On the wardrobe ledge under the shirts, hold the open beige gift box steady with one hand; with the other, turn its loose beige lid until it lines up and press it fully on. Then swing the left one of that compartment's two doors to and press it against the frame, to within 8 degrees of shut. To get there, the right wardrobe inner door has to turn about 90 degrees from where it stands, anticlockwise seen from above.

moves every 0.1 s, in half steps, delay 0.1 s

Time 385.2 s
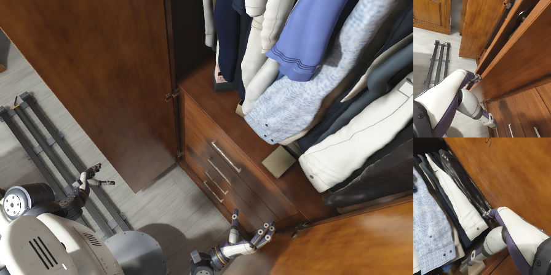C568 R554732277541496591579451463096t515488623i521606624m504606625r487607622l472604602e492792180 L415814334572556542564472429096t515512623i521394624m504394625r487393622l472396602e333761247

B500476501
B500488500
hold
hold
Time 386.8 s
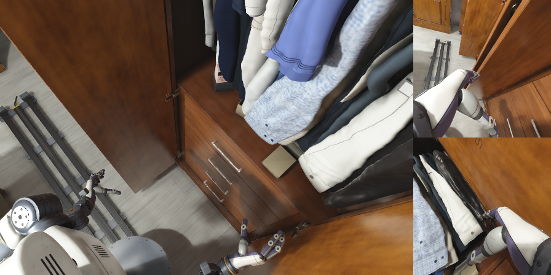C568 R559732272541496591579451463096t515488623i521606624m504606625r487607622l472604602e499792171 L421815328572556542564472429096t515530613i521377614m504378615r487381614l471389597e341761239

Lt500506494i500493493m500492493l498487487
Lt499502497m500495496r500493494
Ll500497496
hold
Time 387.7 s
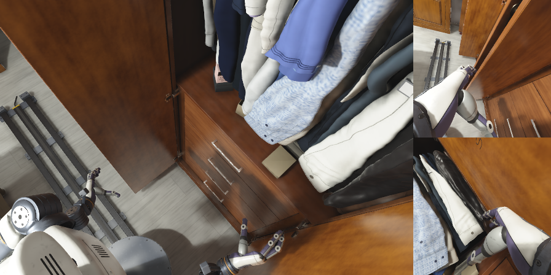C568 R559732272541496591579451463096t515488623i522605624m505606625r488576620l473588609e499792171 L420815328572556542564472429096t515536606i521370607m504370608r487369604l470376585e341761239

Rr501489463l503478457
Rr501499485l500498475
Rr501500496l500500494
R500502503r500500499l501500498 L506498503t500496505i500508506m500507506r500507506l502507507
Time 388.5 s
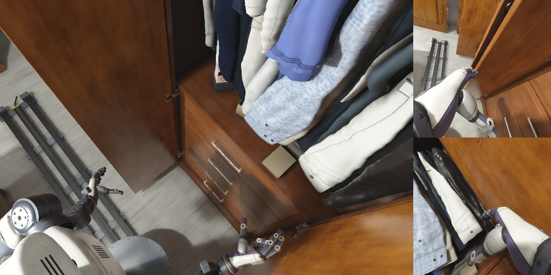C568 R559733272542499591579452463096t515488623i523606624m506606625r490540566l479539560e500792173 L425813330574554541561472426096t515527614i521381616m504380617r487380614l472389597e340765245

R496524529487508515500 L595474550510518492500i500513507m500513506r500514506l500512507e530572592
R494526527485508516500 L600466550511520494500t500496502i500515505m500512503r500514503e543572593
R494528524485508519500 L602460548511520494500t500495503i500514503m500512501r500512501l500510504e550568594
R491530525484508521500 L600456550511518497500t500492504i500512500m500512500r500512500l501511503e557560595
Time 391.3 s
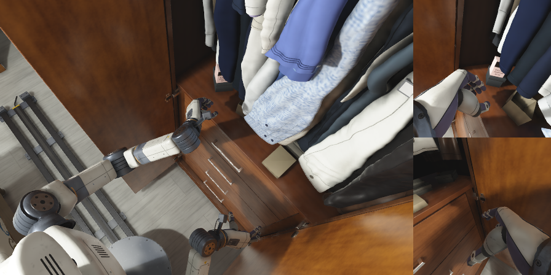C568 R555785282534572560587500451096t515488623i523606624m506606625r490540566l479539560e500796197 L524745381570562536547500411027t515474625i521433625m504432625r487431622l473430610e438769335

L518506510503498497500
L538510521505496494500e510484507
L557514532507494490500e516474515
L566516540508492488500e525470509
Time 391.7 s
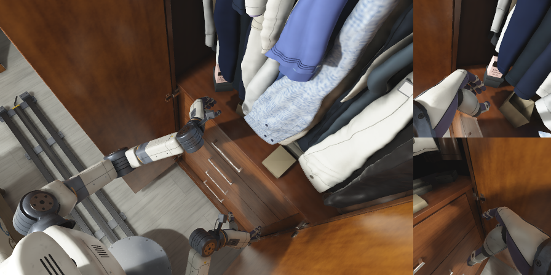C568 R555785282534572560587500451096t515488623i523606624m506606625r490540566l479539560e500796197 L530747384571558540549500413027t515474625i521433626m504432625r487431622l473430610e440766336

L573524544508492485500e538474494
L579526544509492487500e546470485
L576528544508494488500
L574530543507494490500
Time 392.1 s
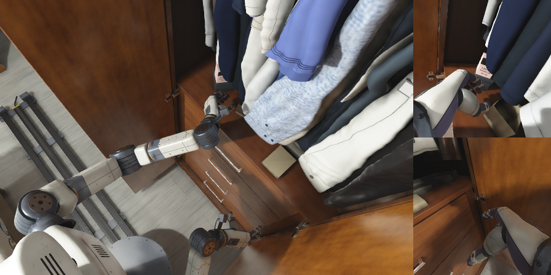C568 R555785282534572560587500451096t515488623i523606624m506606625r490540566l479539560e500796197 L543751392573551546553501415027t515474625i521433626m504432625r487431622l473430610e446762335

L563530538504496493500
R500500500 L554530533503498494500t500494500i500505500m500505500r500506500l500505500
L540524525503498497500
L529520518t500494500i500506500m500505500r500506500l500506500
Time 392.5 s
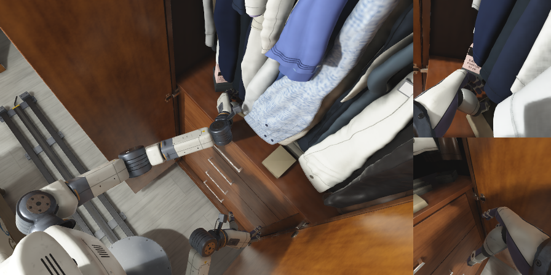C568 R555785282534572560587500451096t515488623i523606624m506606625r490540566l479539560e500796197 L556757401574546549555500417019t515470625i521436626m504436625r487436622l472434610e457753331

L516512509t500495500i500506500m500505500r500506500l500506500
Lt500495500i500506500m500505500r500506500l500506500
Lt500495500i500506500m500505500r500506500l500506500
Lt500495500i500506500m500505500r500506500l500506500
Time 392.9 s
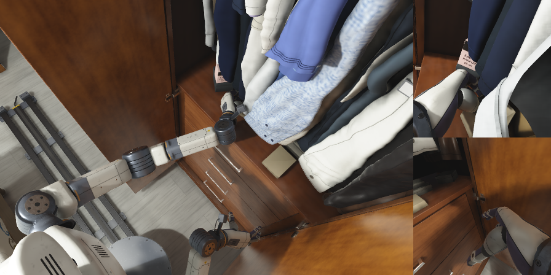C568 R555785282534572560587500451096t515488623i523606624m506606625r490540566l479539560e500796197 L558759402574545550555501417008t515465625i521442626m504441625r487442622l472440610e459751330

Lt500495500i500507500m500505500r500506500l500506500
Lt500499500i500502500m500506500
L493500496500498500500t500497499i500504499m500500499r500505499l500505499
L482500490500494500500t500494498i500505498m500499499
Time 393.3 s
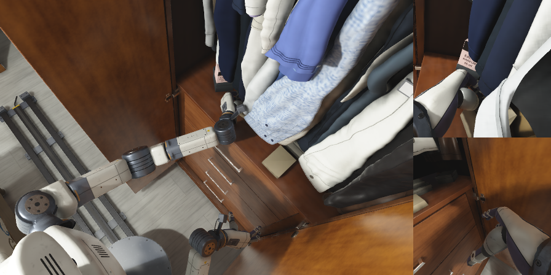C568 R555785282534572560587500451096t515488623i523606624m506606625r490540566l479539560e500796197 L557759401574545550556501417001t515463625i521446626m504447625r487450622l472447609e459751330

L469500483500486500500i500504498
L459500477500480500500t500493498i499505498m500501500l501502500
L450500471500474500500
L446500467500468500500
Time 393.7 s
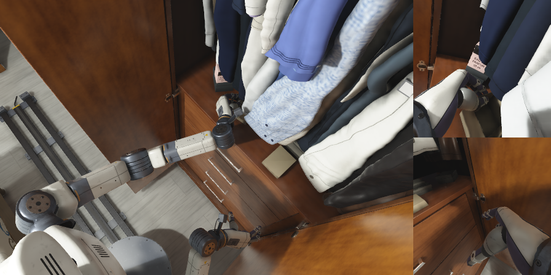C568 R555785282534572560587500451096t515488623i523606624m506606625r490540566l479539560e500796197 L550759398567546558565501424000t515462625i521446626m504447625r487451622l473451609e457756329

L446500467501464499500e501514487
L447500469500462500500
L452500473500462500500
L455500473500462500500e515490492
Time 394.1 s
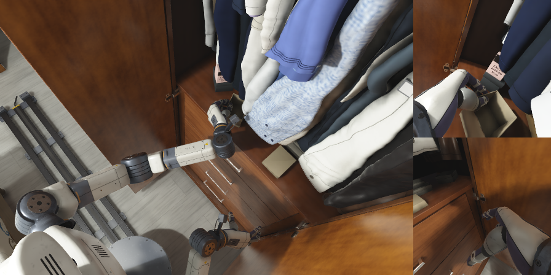C568 R555785282534572560587500451096t515488623i523606624m506606625r490540566l479539560e500796197 L540758393554545571580501440000t515462625i521446626m504447625r487451622l473451609e457758327

L460500475500462500500e514480499
L465500479500466500500e514476505
L472500483500472500500t500497499i500503499e513476504
L477500487500478500500t501500500i500499500r500501500e509482502
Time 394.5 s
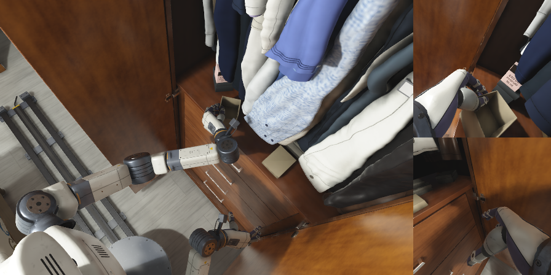C568 R555785282534572560587500451096t515488623i523606624m506606625r490540566l479539560e500796197 L531758388534545583592500462000t515462625i521446626m504447625r487451622l473451609e460755326

L484500491500484500500t500502500i500498500m500498500r500498500l500498500e508486500
Lt500504500i500496500m500495500r500496500l499496500
Lt500510499i500489499m500489500r500488500l499488500
Lt500510500i500487500m500488501r500483501l499484501
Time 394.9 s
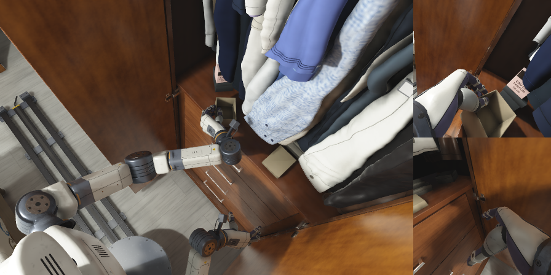C568 R555785282534572561587500451096t515488623i523606624m506606625r490540566l479539560e500796197 L529758387528545585595500468010t515467625i521441626m504442625r487446622l472446609e461753326

Lt500507500i500491500r500488500l500487500
Li500497500r500493500l500492500
Ll501495500
hold
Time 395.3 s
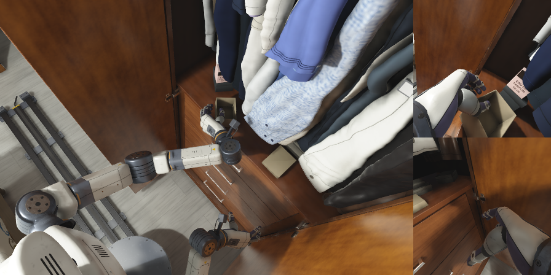C568 R555785282534572560587500451096t515488623i523606624m506606625r490540566l479539560e500796197 L529758387528545585595500468026t515474625i521433626m504433626r487433622l472431609e461753326

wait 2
L499496501500504500500
L497488500500510500500
L496480502500518500500
L493474502497524500500
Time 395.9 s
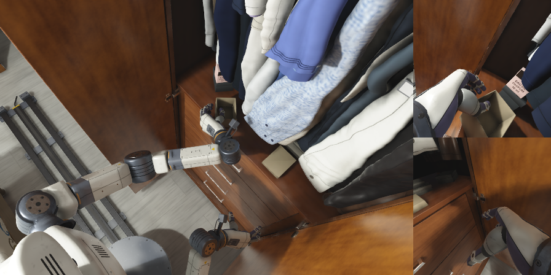C568 R556785282534572561587500451096t515488623i523606624m506606625r490540566l479539560e500796197 L529757387532545583593500464026t515474625i521433626m504433626r487433622l473430609e458755328

L488474505497530500500
L483474507499534501500
L481478507499538501500t500510500i500489500m500489500r500490500l500489500
L475484507497538503500t500522500i500477500m500479500r500479500l500481500
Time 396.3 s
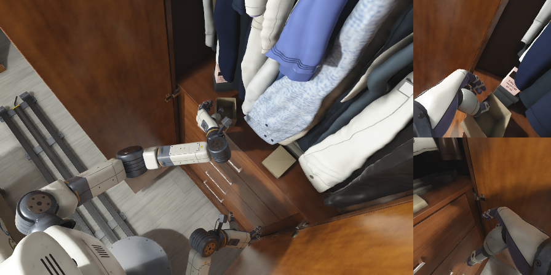C568 R555785282534572561587500451096t515488623i523606624m506606625r490540566l479539560e500796197 L527752388548546575584500446027t515474625i521432626m504433626r487432622l473430610e448760335

L478490504497532503500t500532500i500469500m500472501r500467500l499476496
Lt500533496i500466494m500467497r501465496l499474490
L497498500500506500500t500523494i500477493m500477496l501482490
L503500500t500515494m500485495r500487495l501487492
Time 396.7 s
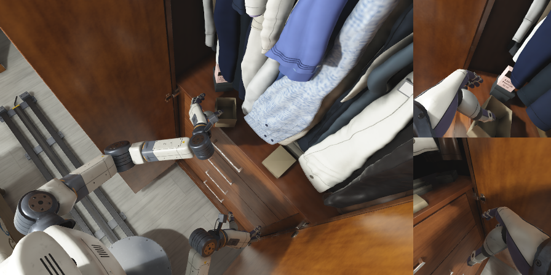C568 R555785282534572561587500451096t515488623i523606624m506606625r490540566l479539560e500796197 L524750388559548565573501432091t515506624i521399625m504402626r487398622l472404607e440763339

Lt500507497m500493497l500494496
Lt500503498m500496498
Li500499500l499496498
hold
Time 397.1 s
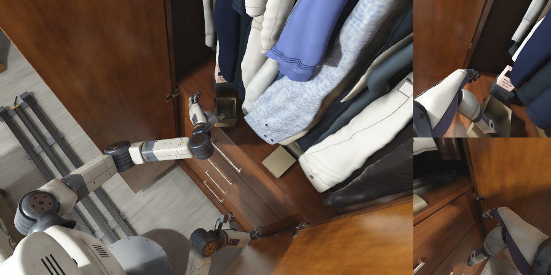C568 R555785282534572560587500451096t515488623i523606624m506606625r490540566l479539560e500796197 L524750388560548564573501432096t515520619i521387620m504386621r487385617l473394601e440763339

L499500501l499496497
Ll499496497
hold
Ll500499499
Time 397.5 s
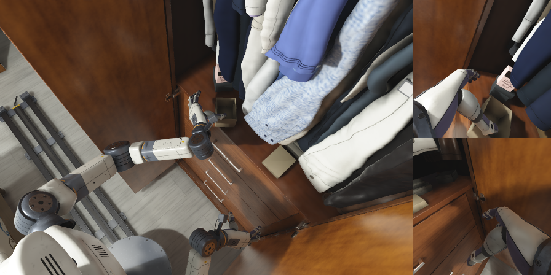C568 R555785282534572560587500451096t515488623i523606624m506606625r490540566l479539560e500796197 L524750388560548564573501432096t515520618i521386620m504386621r487385617l472388597e440763339

hold
hold
Le506512484
L501500499e515530462
Le524540444
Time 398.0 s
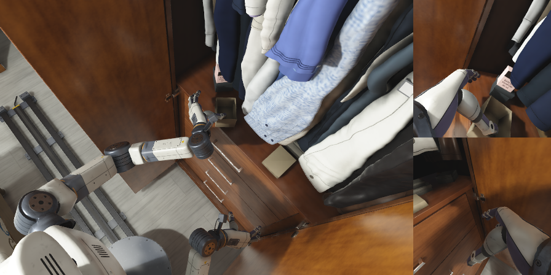C568 R555785282534572560587500451096t515488623i523606624m506606625r490540566l479539560e500796197 L524750388560548564573501432096t515520618i521386620m504386621r487385617l472388597e441765336

Le526540435
Le528534433
Le530530430
L499500501e525522442
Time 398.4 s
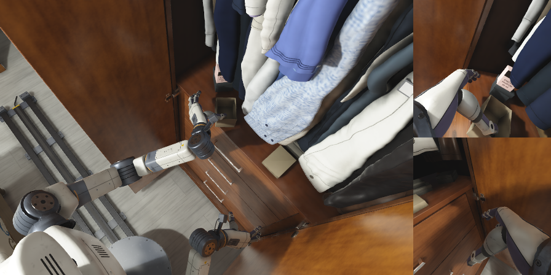C568 R555785282534572560587500451096t515488623i523606624m506606625r490540566l479539560e500796197 L524750388560548564573500432096t515520618i521386620m504386621r487385617l472388597e446772324

Le515512465
hold
hold
L497502500500502500500
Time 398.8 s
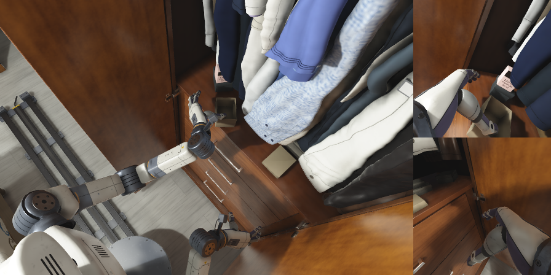C568 R555785282534572560587500451096t515488623i523606624m506606625r490540566l479539560e500796197 L524750388560548564573501432096t515520618i521386620m504386621r487385617l472388597e448774319

L489502503499514501500e471510520
L479504508497528503500e441516541
L475506510496538504500e424516555
L478510510496542504500e421512555
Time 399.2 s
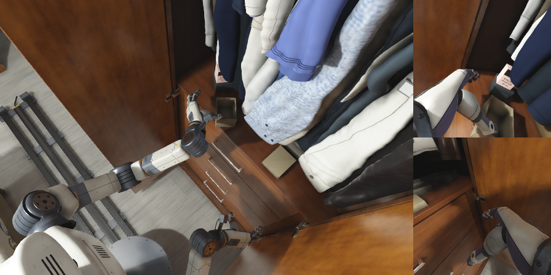C568 R556785282534572561587500451096t515488623i523606624m506606625r490540566l479539560e500796197 L522751389566550556565501424096t515520618i521386620m504386621r487385617l472388597e443775323

L486512509497542503500e430510542
L492514509497540503500e442514523
L496518507499540501500e450514514
L499518507499540501500
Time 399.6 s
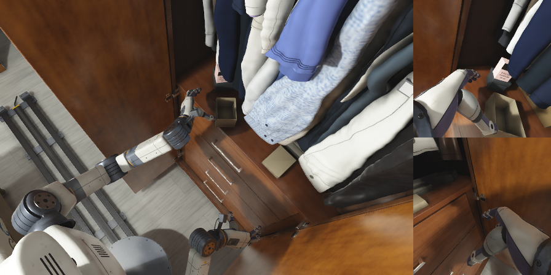C568 R555785282534572561587500451096t515488623i523606624m506606625r490540566l479539560e500796197 L520753390578552535541500409096t515520618i521386620m504386621r487385617l472388597e429778331

L500518508499540501500
L502518510499538501500
L500514508499524499500
hold
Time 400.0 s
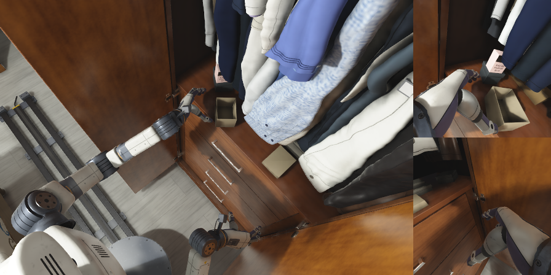C568 R555785282534572560587500451096t515488623i523606624m506606625r490540566l479539560e500796197 L520757391584553513515500401096t515520618i521386620m504386621r487385617l472388597e419779335

L501500499500502500500
hold
hold
Le507504493
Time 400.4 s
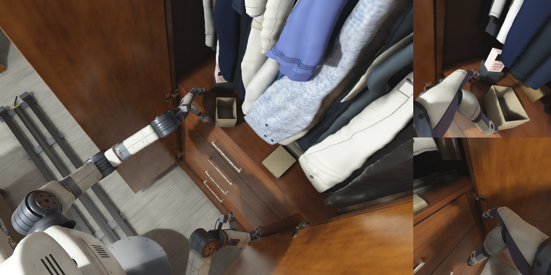C568 R555785282534572561587500451096t515488623i523606624m506606625r490540566l479539560e500796197 L520757391584553512514500401096t515520618i521386620m504386621r487385617l472388597e418779335

Le519512476
Le530520460
Le537520453
hold
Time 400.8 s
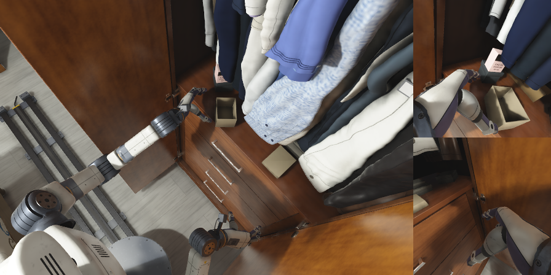C568 R555785282534572560587500451096t515488623i523606624m506606625r490540566l479539560e500796197 L520757391584553512514500401096t515520618i521386620m504386621r487385617l472388597e421781332

L500500500e515506484
hold
hold
hold
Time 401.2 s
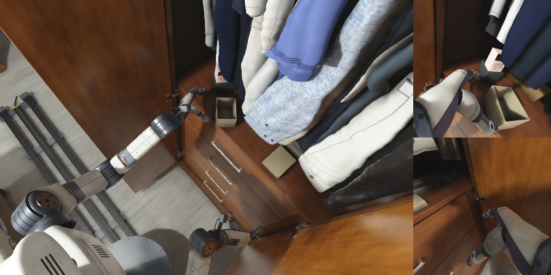C568 R555785282534572560587500451096t515488623i523606624m506606625r490540566l479539560e500796197 L520757391584553512514500401096t515520618i521386620m504386621r487385617l472388597e425783327

hold
R502478513500502500500 L503508503500516500500
R504456528500504500500 L506518508499530501500
R510438546500506500500 L506524511499536501500
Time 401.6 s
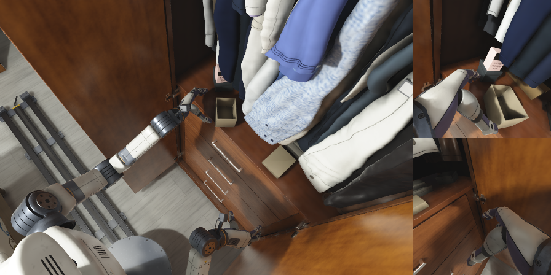C568 R556781284535572560586500450096t515488623i523606624m506606625r490540566l479539560e501795202 L521759390584553504505500400096t515520618i521386620m504386621r487385617l472388597e423782329

R513434557500508500500 L506522511497534500500
R521430570500510500500e535464604 L506518508499530499500
R527432578500510500500e535454607 L506512505499524499500
R534438585500510500500e532446605 L504506501500514500500
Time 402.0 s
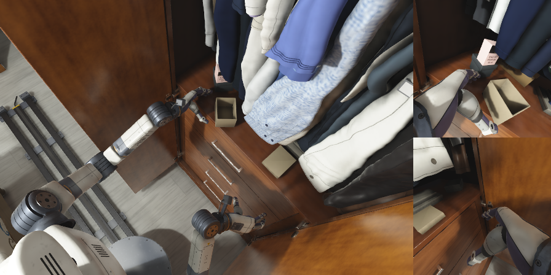C568 R560768297539572558583500445096t515488623i523606624m506606625r490540566l479539560e507789221 L522762392584553486485498401096t515520618i521386620m504386621r487385617l472388597e418780335

R537452587500510500500e525444598
R539466586500510500500e527444581
R538480577500510500500e536444559
R534490563500508500500e533448544
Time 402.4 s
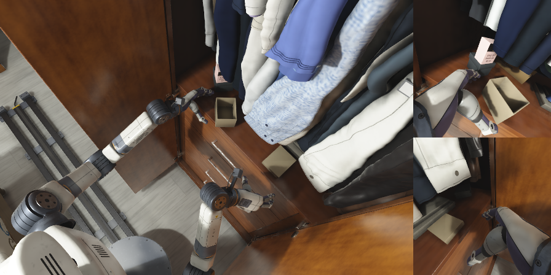C568 R567761313542572555579500439096t515488623i523606624m506606625r490540566l479539560e513778238 L522763392583553485483499402096t515520618i521386620m504386621r487385617l472388597e417779335

R528496550500506500500e527458530
R517498529e515476516
Re507490507
hold
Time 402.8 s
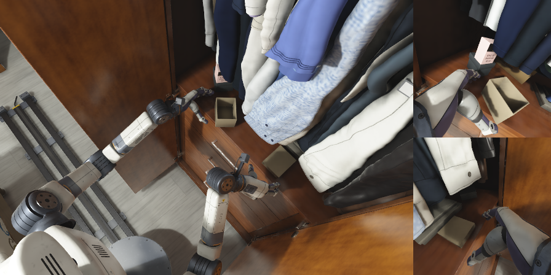C568 R571760320544572554578500437096t515488623i523606624m506606625r490540566l479539560e517772242 L523763392583553485483498402096t515520618i521386620m504386621r487385617l472388597e417779335

R499500499 L500500500
hold
hold
hold
L503502500
